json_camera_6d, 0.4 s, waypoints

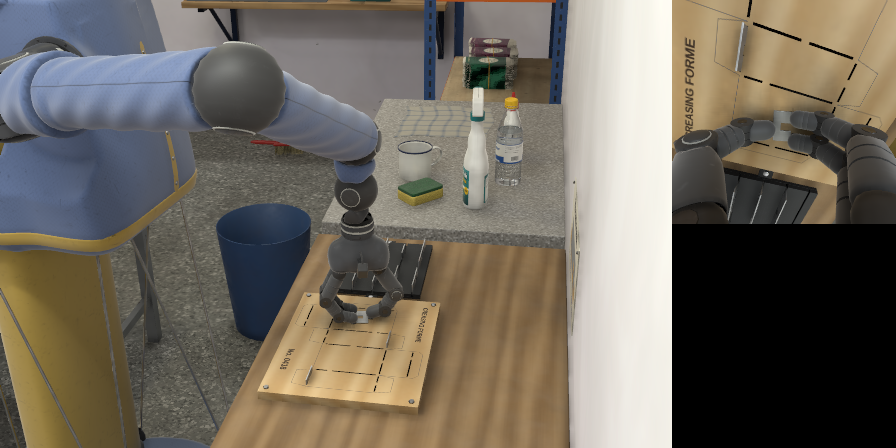R 47 175 1729, 4 90 44, -100 5 0, 15, tips 0 -22 158, 15 16 160, -15 16 160. Base. Camera 936, -4 -90 -44
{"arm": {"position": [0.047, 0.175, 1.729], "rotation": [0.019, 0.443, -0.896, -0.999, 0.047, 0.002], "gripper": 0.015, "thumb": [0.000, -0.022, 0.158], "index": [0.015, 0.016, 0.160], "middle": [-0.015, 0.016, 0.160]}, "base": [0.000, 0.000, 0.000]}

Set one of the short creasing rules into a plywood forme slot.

{"arm": {"position": [0.046, 0.166, 1.725], "rotation": [0.019, 0.443, -0.896, -0.999, 0.047, 0.002], "gripper": 0.000, "thumb": [0.000, -0.020, 0.158], "index": [0.015, 0.014, 0.159], "middle": [-0.015, 0.014, 0.159]}, "base": [0.000, 0.000, 0.000]}
